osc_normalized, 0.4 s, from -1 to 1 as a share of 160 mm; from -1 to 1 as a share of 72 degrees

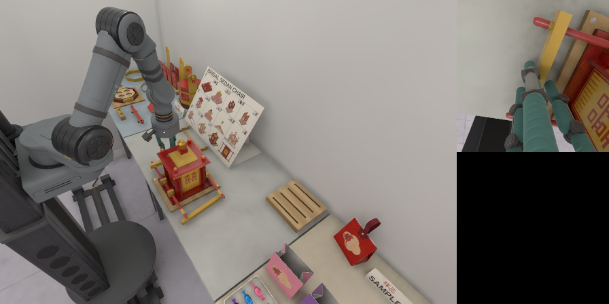R 395 -19 798, -1 -1 -100, 84 -54 0, 33. Base. Camera 146 -699 1505, 46 55 -70, 80 -60 5

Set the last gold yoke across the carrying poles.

[0.004, 0.001, 0.417, 0.000, 0.000, 0.000, 0.37, 0.000, 0.000, 0.000]
